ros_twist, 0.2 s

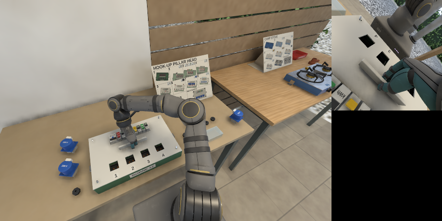R 413 107 76, 12 1 -99, -99 -1 -12, 3, tips 12 28 106, 18 43 105, 3 44 104. Base. Camera 14 124 663, 64 -30 -70, -43 -90 0

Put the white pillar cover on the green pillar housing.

twist: {linear: {x: 0.014, y: -0.003, z: 0.012}, angular: {x: -0.02, y: -0.04, z: 0.00}}
gripper: {position: 0.000}
thumb: {thumb_x: 0.000, thumb_y: 0.000, thumb_z: 0.000}
index: {index_x: 0.000, index_y: 0.000, index_z: 0.000}
middle: {middle_x: 0.000, middle_y: 0.000, middle_z: 0.000}
cmd_vel: {linear: {x: 0.000, y: 0.000}, angular: {z: 0.00}}
